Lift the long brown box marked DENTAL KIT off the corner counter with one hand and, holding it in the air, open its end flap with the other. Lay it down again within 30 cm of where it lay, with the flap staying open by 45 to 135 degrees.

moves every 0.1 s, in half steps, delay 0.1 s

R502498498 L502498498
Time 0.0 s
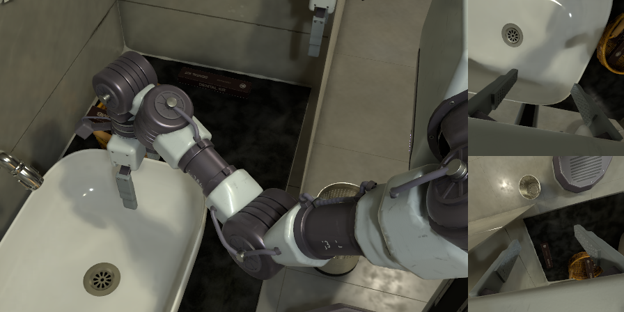C550 R550676485500600500475500403104e594570505 L465693402500600500525500597104e518657353

R496506492500506506500
R484520484500516514495
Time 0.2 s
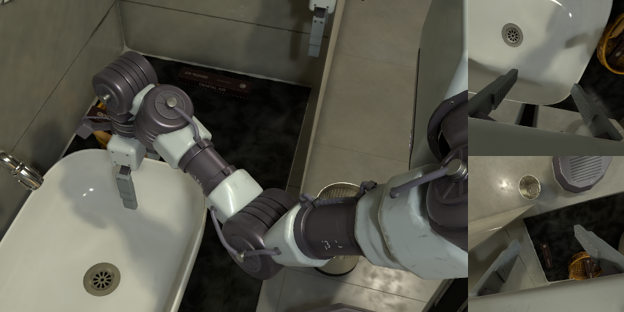C550 R549677484498600500472499404103e594570505 L465693402500600500525500597104e518657353

R468540472498532526500
R452558465496546538495
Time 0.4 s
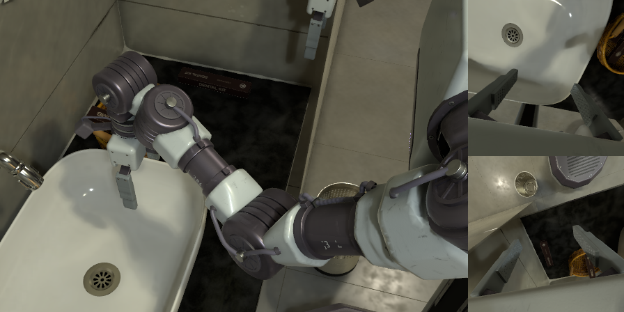C550 R545682482489599500461495408098e597575506 L465693402500600500525500597104e517657353

R437570459495556550500
R431574461493562554495
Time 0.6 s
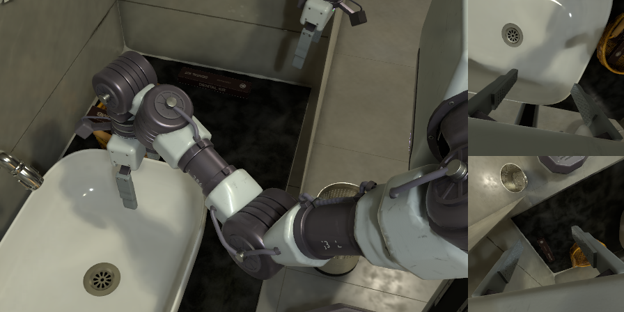C550 R540687479477597501450489414095e601585506 L465693402500600500525500597104e517657353

R430568467493568556500
R430560475493572554496
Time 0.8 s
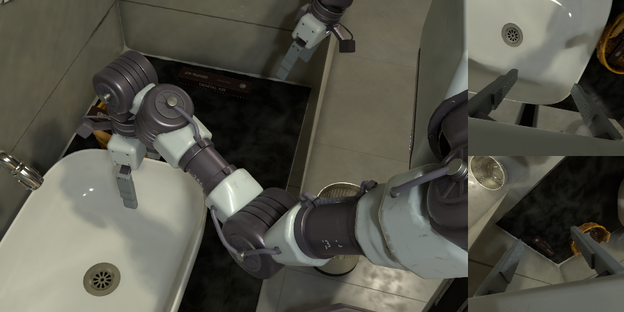C550 R533695476460592505436476427090e605595505 L465693402500600500525500597104e517657353

R436550485493576548500
R442542495493580544495e581700405
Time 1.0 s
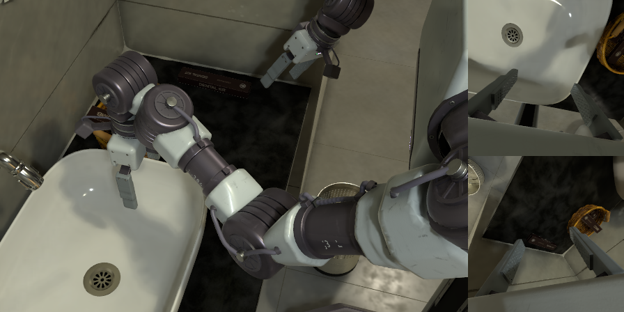C550 R525701474446583516423459451085e611611501 L465693402500600500525500597104e517657353

R450532503490582538500e570706373
R456528511486584532495
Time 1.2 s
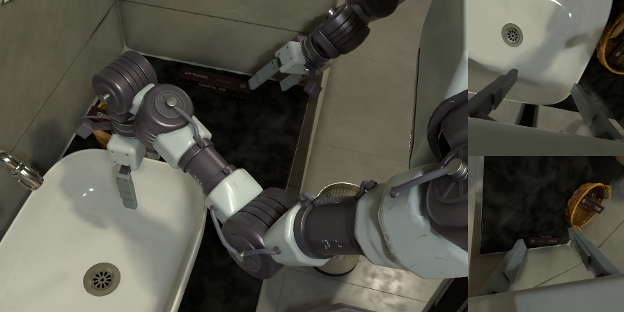C550 R521704474443578526419451469081e619630490 L465693402500600500525500597104e517657353

R460518521482584526500
R462516526478586522495
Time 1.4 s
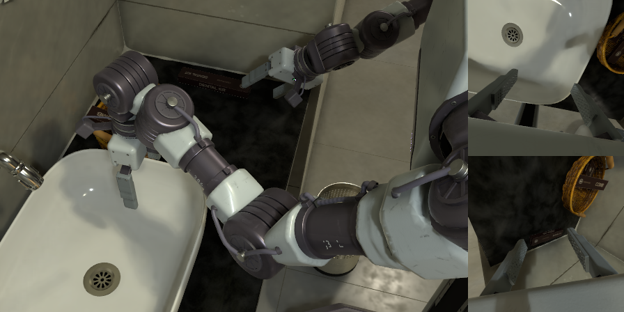C550 R517706476445575537418442495077e620647476 L465693402500600500525500597104e517657353

R466512530474582516500
R468512534468580514496
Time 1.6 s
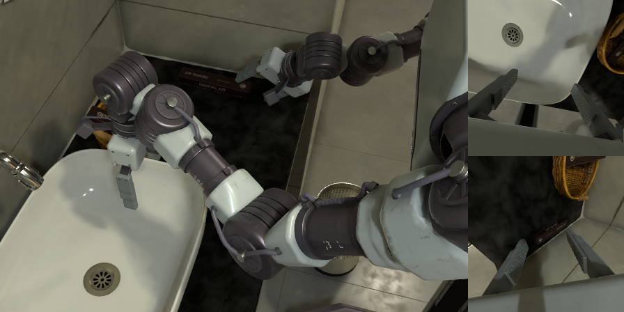C550 R513707479454576545426439529071e615659465 L465693402500600500525500597104e517657353

R467510542464580512500
R467512548458580513496
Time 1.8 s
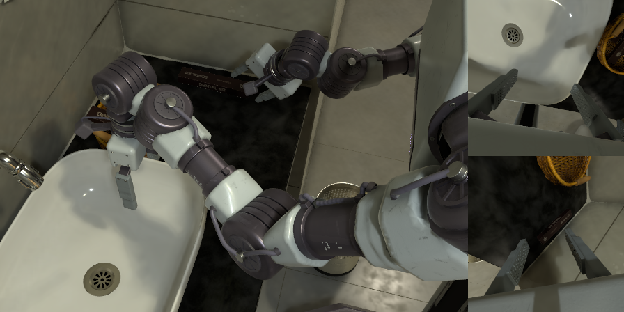C550 R510709483463581546440441555067e606665458 L465693402500600500525500597104e517657353

R465514552456576515500
R465520554452574517500
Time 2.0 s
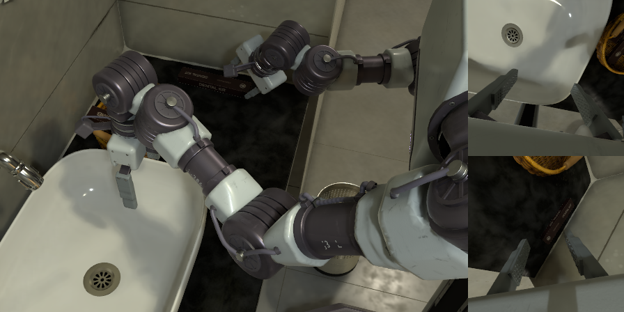C550 R507710487469585543454447572064e595672447 L465693402500600500525500597104e517657353

R459524561452572519500
R453532567450570521500
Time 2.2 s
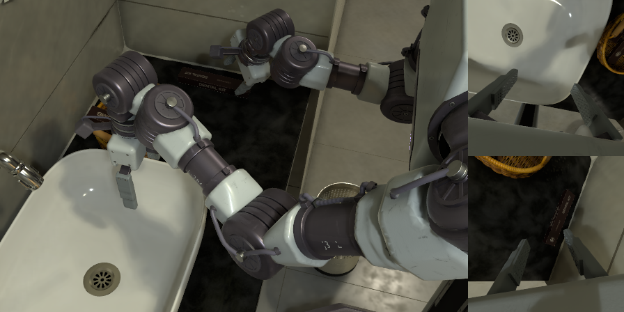C550 R503712493473590535477459588064e581675437 L465693402500600500525500597104e517657353

R449538573452566523500
R445540575456564525500
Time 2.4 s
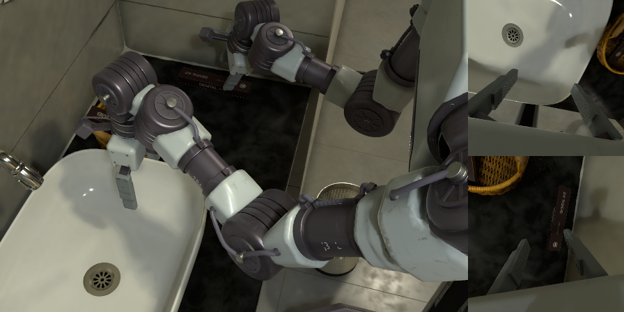C550 R498716500473593525500474596064e563672433 L465693402500600500525500597104e517657353

R449534563466552520500
R461526549476538514500
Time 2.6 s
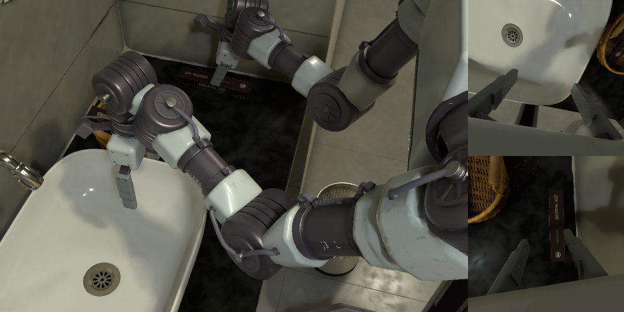C550 R492721506471594518520488597064e549667434 L465693402500600500525500597104e518657353

R476514530486522508500
hold
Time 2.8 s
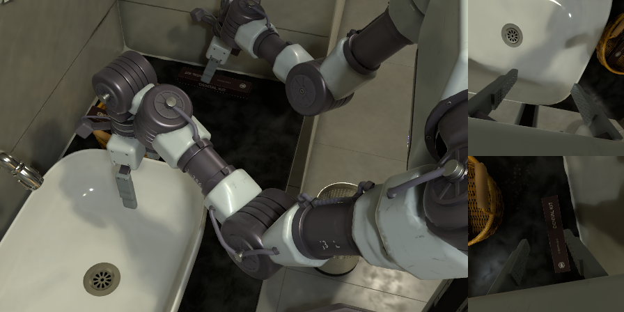C550 R489723510469594514529495596064e543663437 L465693402500600500525500597104e518657353

R500496504500504502500
hold
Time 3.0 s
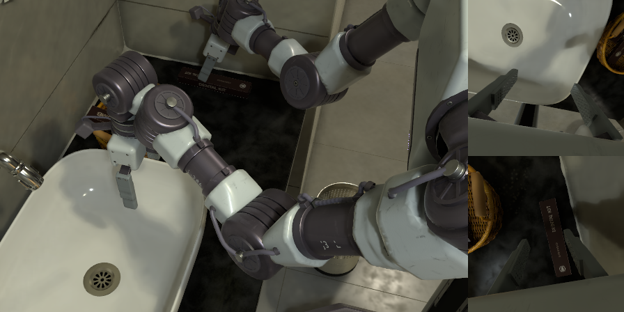C550 R489723510469594514530495595064e543663437 L465693402500600500525500597104e518657353

hold
hold
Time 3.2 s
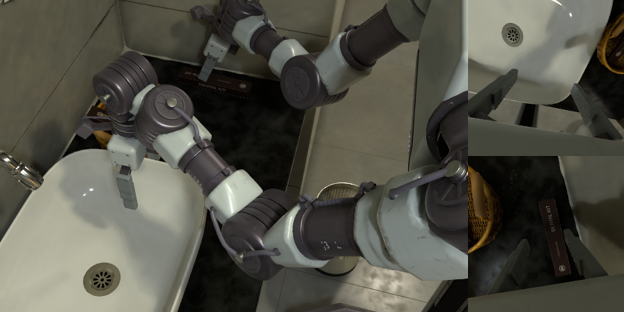C550 R489723510469594515530495595064e543663437 L465693402500600500525500597104e518657353

hold
R502496498
R502494498
L502498496
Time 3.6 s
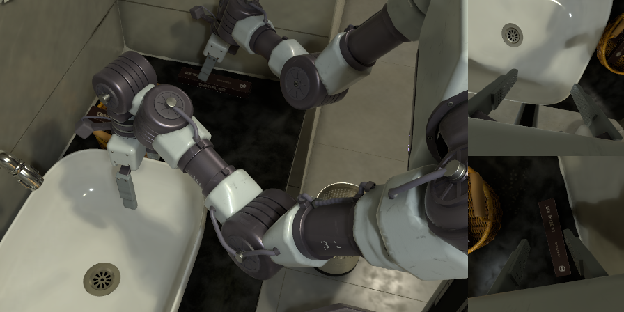C550 R489723510469594515530495595064e543663437 L465693402500600500525500597104e518657353

R502496498
hold
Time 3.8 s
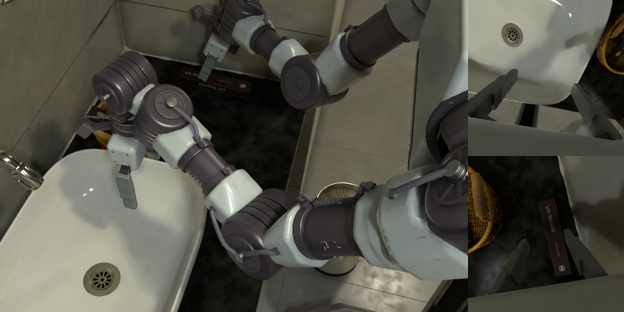C550 R489722510469594515530495595064e543663437 L465693402500600500525500597104e518657353

hold
R500514508500500500494
R496534516500500500488
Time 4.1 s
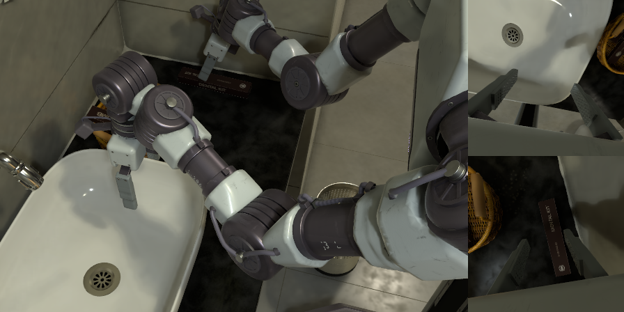C550 R489723511469594515530495595063e543662437 L465693402500600500525500597104e518657353

R492548522
R488550520
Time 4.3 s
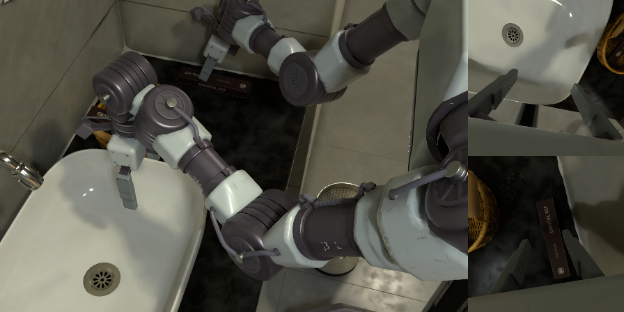C550 R489728513469594515530495595052e540661440 L465693402500600500525500597104e518657353

R488546516
R488540510502500502494
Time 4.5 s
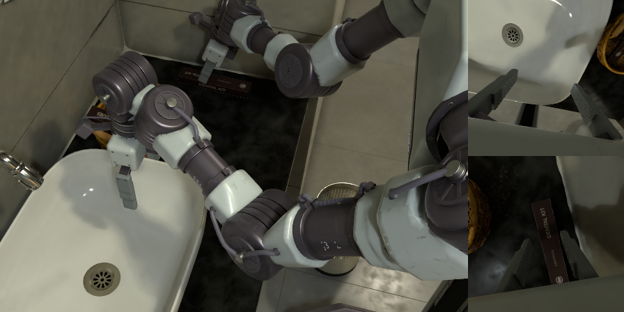C550 R487732515469594514530495595052e539659443 L465693402500600500525500597104e518657353

R490534506
R492530502
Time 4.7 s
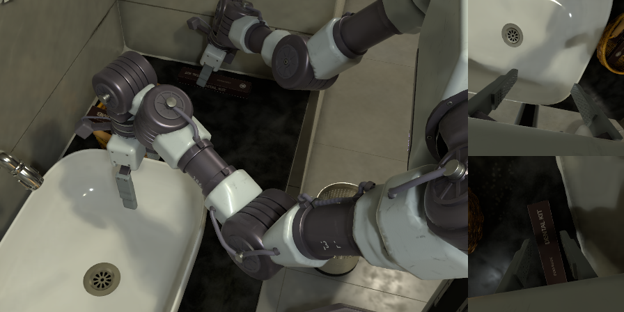C550 R486736516469594515530495595046e538657445 L465693402500600500525500597104e518657353

R494516500
R498504498
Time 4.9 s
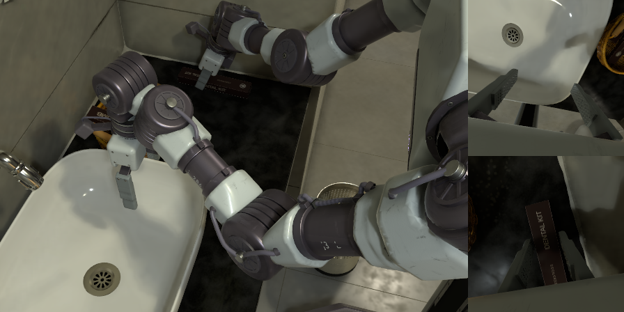C550 R485740517469594515530495595046e538656447 L465693402500600500525500597104e518657353

R500498498
R502498498500500500487
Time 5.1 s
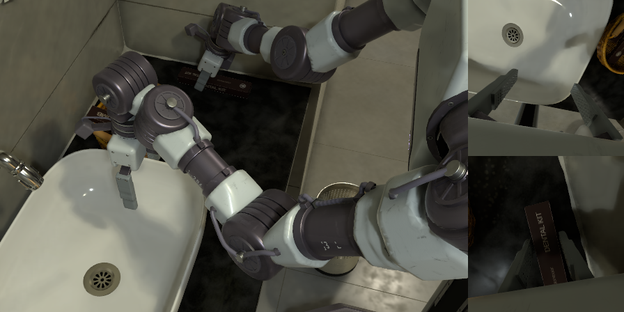C550 R485740517468594515530495595046e538656447 L465693402500600500525500597104e518657353

hold
hold
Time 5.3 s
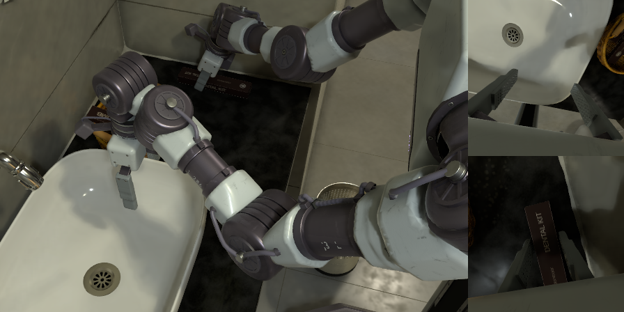C550 R485740517469594515530495595039e538656447 L465693402500600500525500597104e518657353

hold
hold
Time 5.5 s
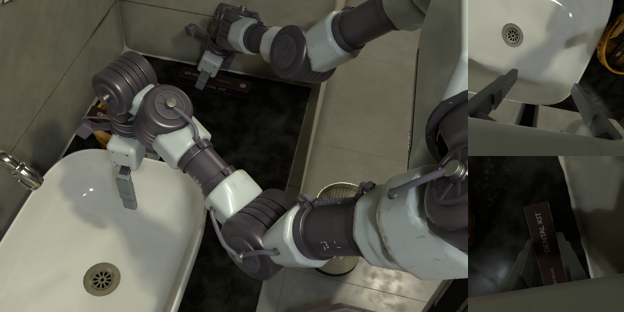C550 R485740517468594515530495595038e538656447 L465693402500600500525500597104e518657353

hold
R502496496500500500494
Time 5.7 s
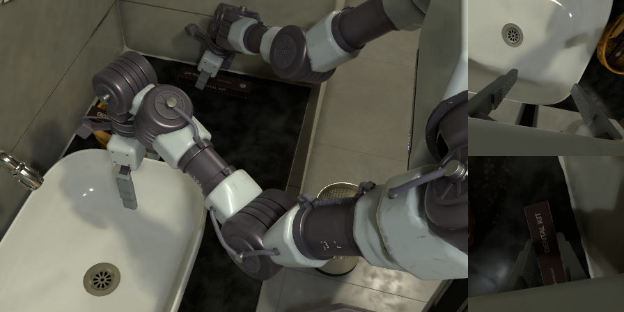C550 R485740517468594515530495595037e538656447 L465693402500600500525500597104e518657353

hold
hold
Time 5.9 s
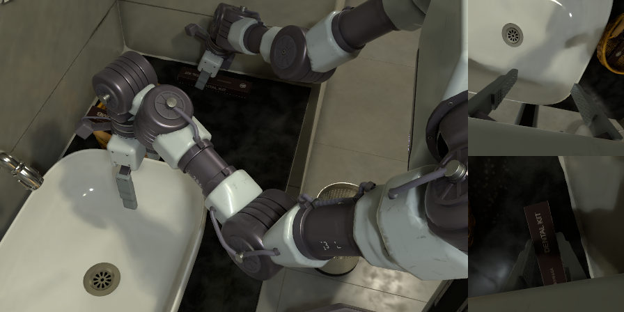C550 R485740517469594515530495595037e538656447 L465693402500600500525500597104e518657353

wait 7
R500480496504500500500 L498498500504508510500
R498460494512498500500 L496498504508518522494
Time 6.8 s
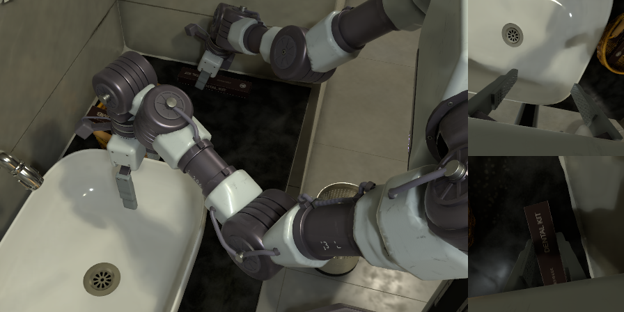C550 R485739517469594515530494595037e538657446 L465693402498600500527500596104e518658352

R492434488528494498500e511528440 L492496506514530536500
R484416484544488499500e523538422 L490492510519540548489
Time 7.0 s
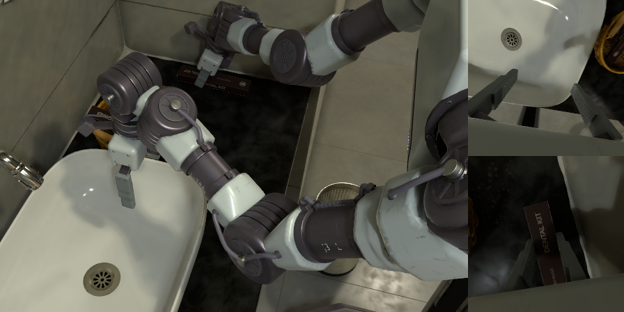C550 R485735516468593519529490595037e539659440 L464693403491600503533500595103e521661349

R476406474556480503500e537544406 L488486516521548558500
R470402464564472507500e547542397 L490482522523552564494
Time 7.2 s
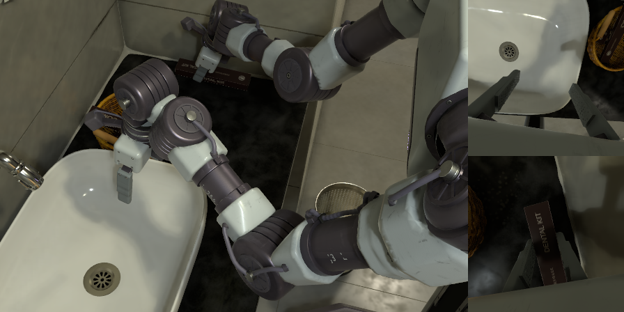C550 R483727515467589532525475594038e542664431 L463692404476596512546501589093e524665342

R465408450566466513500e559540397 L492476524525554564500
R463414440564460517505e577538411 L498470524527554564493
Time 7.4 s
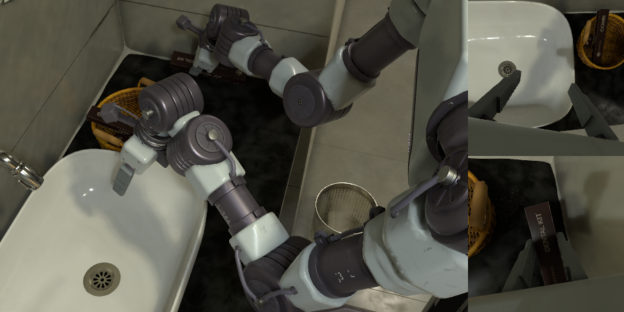C550 R479716510459577549514452587038e548668421 L462690407455585528563508577087e527669332

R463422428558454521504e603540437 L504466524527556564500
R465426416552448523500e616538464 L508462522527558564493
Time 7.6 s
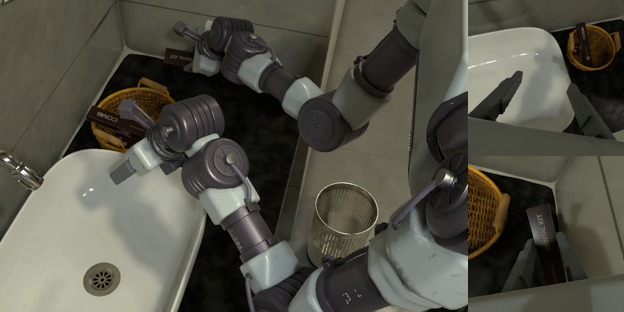C550 R475708503447563556506437577038e557671414 L462686409445572543574517565082e528671321

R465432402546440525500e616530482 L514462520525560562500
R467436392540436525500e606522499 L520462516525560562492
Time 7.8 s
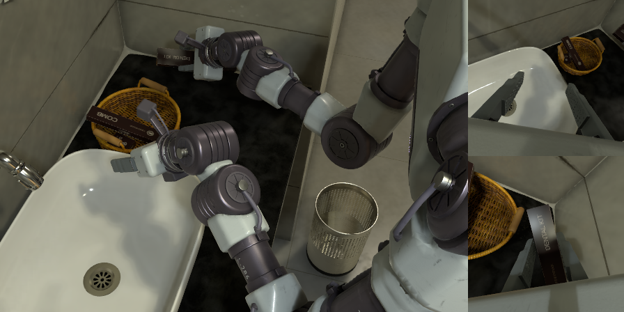C550 R473703497436553556500428569038e568675411 L462684411442560556579525555075e529671311

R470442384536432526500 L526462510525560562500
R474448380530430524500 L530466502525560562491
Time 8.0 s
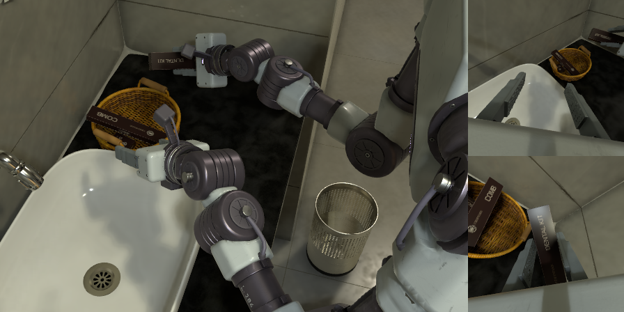C550 R470697487422541547493419558037e577676412 L464680412444543571583538541069e529670302

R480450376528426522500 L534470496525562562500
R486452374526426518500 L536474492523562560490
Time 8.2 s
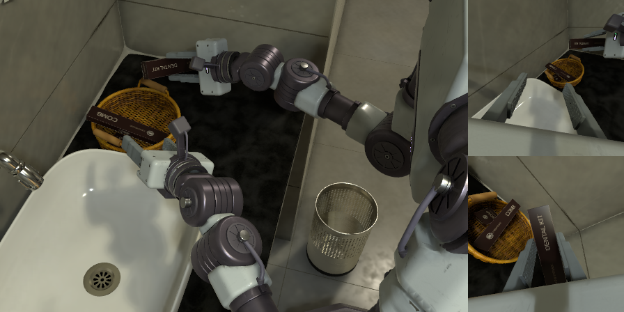C550 R467691472408528526486412544037e585677417 L469676413456523587579556525062e528667293

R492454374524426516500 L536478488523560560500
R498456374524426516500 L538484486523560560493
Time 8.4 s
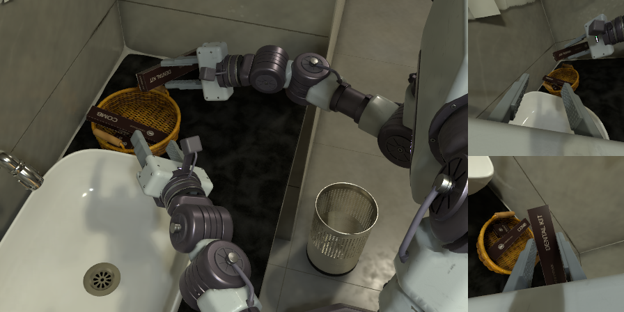C550 R466686460403522506481407533037e590677424 L472674412472509595570570514055e524664289

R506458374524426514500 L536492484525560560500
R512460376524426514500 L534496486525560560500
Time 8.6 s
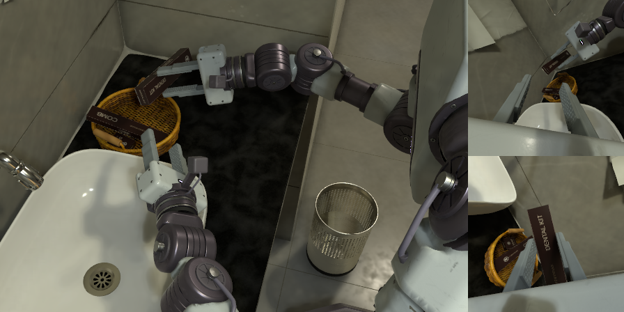C550 R466682448403518484479404520037e591676432 L476673411490498600557582507050e518660287

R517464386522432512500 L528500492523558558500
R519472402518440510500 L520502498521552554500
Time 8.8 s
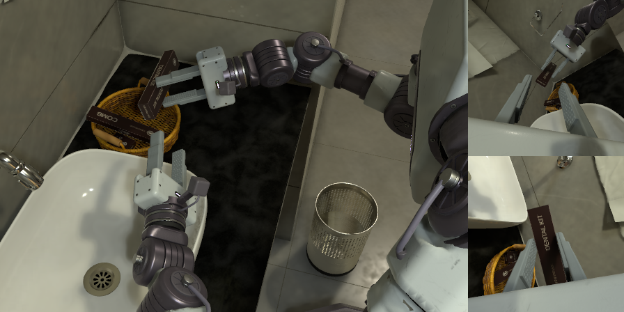C550 R467679439406516469480403511037e590674440 L479674409506492599545589505050e510656290

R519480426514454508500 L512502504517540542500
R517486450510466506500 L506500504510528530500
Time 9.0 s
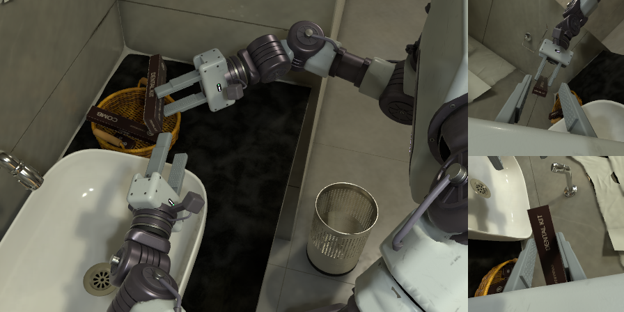C550 R469676429415515450482402500037e588673446 L481674410527487596528596505050e502651296

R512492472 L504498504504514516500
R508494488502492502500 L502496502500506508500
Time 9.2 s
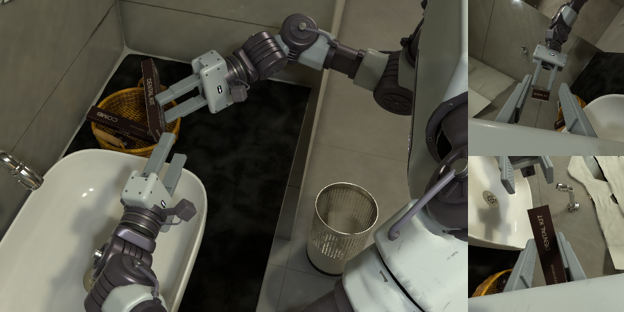C550 R470676426418516445483401497037e587672448 L481674410532488594523597505050e498649299

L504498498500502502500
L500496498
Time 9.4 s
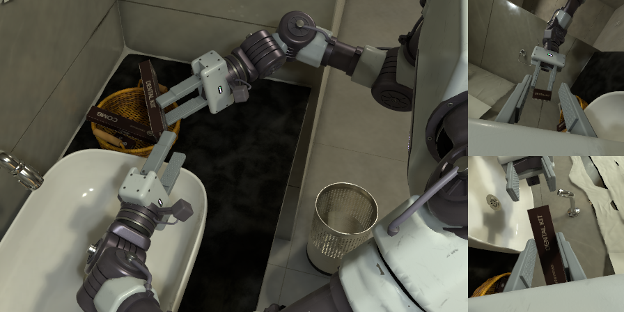C550 R471675425419515444484401496037e587672449 L481674410534488593521598505050e498648299

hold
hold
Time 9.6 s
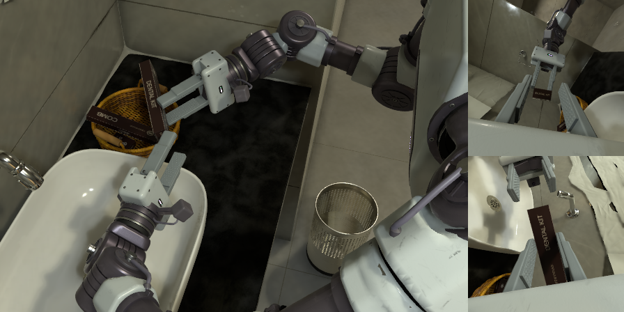C550 R471675425419515444484401496037e587672449 L481674410534488593521598505050e498648300

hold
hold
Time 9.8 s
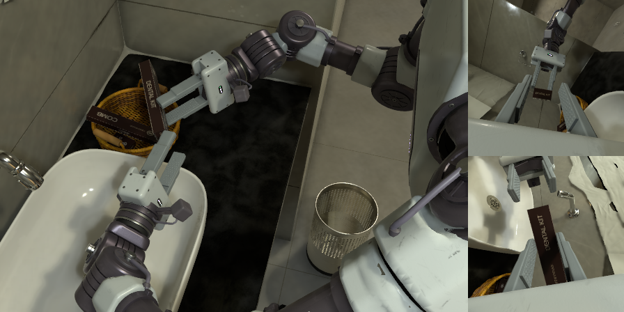C550 R470675425419515444484401496037e587672449 L481674410534488593521598505050e497648300

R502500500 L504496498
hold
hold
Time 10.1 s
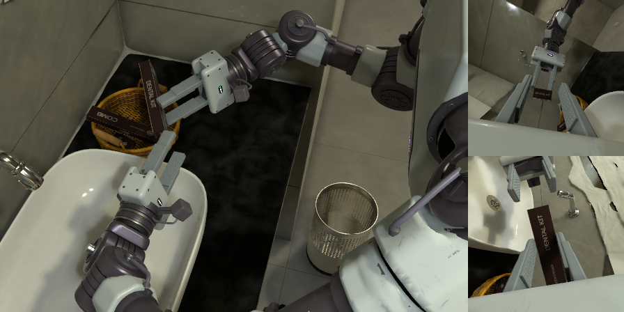C550 R470676425419515444484401496037e587672449 L481674410534488593521598505050e498648299

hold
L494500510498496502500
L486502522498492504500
